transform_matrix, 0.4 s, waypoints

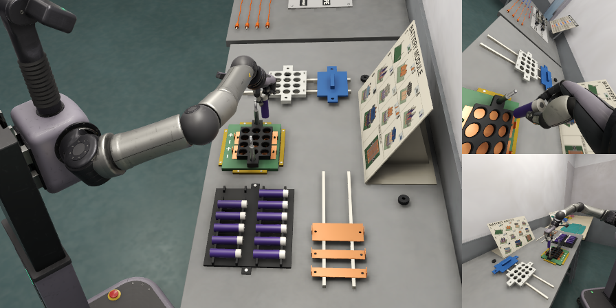R 619 -93 147, 1 1 -100, 94 35 1, 9, tips 13 25 104, 13 55 105, 5 38 53, -8 36 47. Base. Camera -195 -1310 1263, 36 65 -67, 82 -56 -9
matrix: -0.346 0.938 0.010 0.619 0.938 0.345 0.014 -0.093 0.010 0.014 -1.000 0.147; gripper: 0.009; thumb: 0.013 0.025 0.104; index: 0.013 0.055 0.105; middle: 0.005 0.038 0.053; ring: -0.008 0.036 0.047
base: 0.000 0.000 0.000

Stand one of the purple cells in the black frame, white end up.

matrix: -0.346 0.938 0.010 0.619 0.938 0.346 0.014 -0.095 0.010 0.014 -1.000 0.094; gripper: 0.000; thumb: 0.014 0.036 0.101; index: 0.014 0.046 0.103; ring: -0.008 0.035 0.048
